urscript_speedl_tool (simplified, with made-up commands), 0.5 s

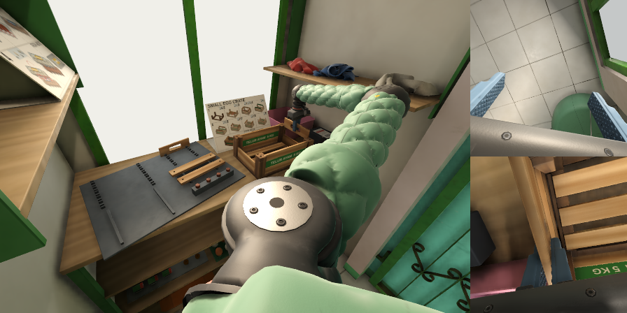R 354 509 1034, 7 100 4, -87 8 -49, 8. L -531 609 -408, -11 98 -14, 7 15 99, 110. Base. Head -72 34. Camera 660, 0 56 83, 100 0 0

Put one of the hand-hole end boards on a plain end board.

right: speedl(in_tool([0.000, -0.001, 0.052, -0.13, 0.00, 0.00]), a=5)
right: rq_move(255)
left: speedl(in_tool([0.000, 0.000, 0.000, 0.00, 0.00, 0.00]), a=5)
left: rq_move(0)
set_base([0.000, 0.000, 0.000])
set_head([0.00, 0.00])
